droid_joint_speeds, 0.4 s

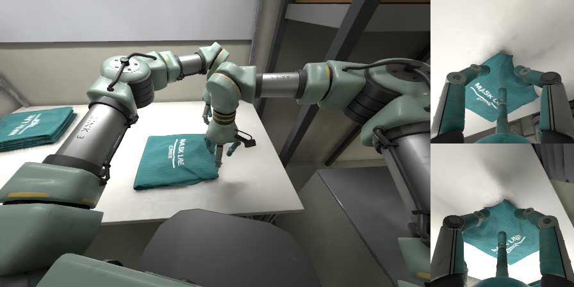R joints 107 6 -95 98 -104 98 119, 425 61 133, 0 4 -100, -52 85 4, 50, tips 0 -33 146, 29 16 147, -29 16 147. L joints 105 13 -106 55 -108 108 -80, 634 127 133, 1 5 -100, 8 -100 -5, 50, tips 0 33 147, 29 -16 147, -29 -16 147. Torso joints 263. Base. Camera 107 16 502, 70 13 -70, 19 -98 0

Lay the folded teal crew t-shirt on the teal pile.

[0.01, -0.05, -0.02, -0.02, -0.02, 0.02, 0.05, 0.65, 0.000, 0.000, 0.000, 0.000, 0.000, 0.000, 0.000, 0.000, 0.000, -0.02, 0.05, 0.03, 0.03, 0.03, -0.03, -0.09, 0.65, 0.000, 0.000, 0.000, 0.000, 0.000, 0.000, 0.000, 0.000, 0.000, 0.000, 0.000, 0.000, 0.000]
